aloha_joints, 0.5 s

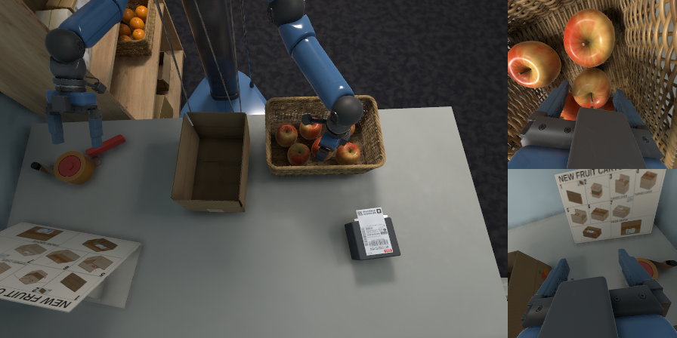R joints 7 -12 123 -1 -56 1, 532 -275 265, 81 -12 -57, -14 -99 1, 94. L joints 26 16 72 0 -88 34, 490 411 67, 0 -1 -100, 87 -50 0, 85. Torso joints 790. Base. Camera 817 190 879, -30 -2 -95, 3 100 -3
[0.448, 0.285, 1.256, 0.006, -1.542, 0.598, 0.90, 0.125, -0.201, 2.147, -0.017, -0.983, 0.013, 1.00, 0.790, 0.000, 0.000, 0.000]

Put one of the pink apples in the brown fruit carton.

[0.447, 0.298, 1.141, 0.006, -1.433, 0.597, 0.85, 0.125, -0.202, 2.147, -0.017, -0.983, 0.013, 1.00, 0.790, 0.000, 0.000, 0.000]
